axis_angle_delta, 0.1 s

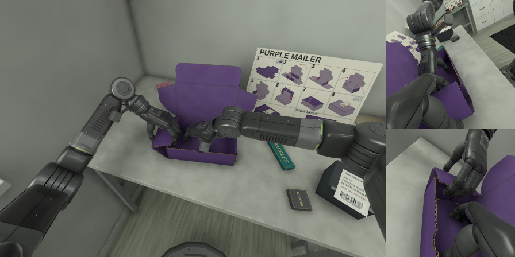R 489 13 17, 1 1 -100, 57 82 2, 81, tips 15 -1 124, 21 94 125, 4 94 125, -12 95 122, -27 95 107. L 478 131 60, -14 -7 -99, 5 100 -7, 60, tips 14 -6 125, 21 -83 125, 4 -79 124, -12 -84 122, -27 -88 109. Base. Head 3 44. Camera 110 5 545, 67 4 -74, 5 -100 0

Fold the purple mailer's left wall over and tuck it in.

right position: 0.0 0.0 0.0; rotation: 0.92 -0.36 -0.14 0.1; gripper: 8.0; thumb: 0.0 0.0 0.0; index: 0.0 -0.1 0.0; middle: 0.0 0.0 0.0; ring: 0.0 0.0 0.0; little: 0.0 0.1 0.0
left position: 0.0 -0.1 -0.2; rotation: 0.99 0.03 -0.12 1.8; gripper: 4.5; thumb: 0.2 -2.8 -0.2; index: -0.1 1.4 0.0; middle: 0.0 -0.1 0.0; ring: 0.0 -0.1 0.0; little: -0.1 0.4 0.1
base: 0.0 0.0 0.0
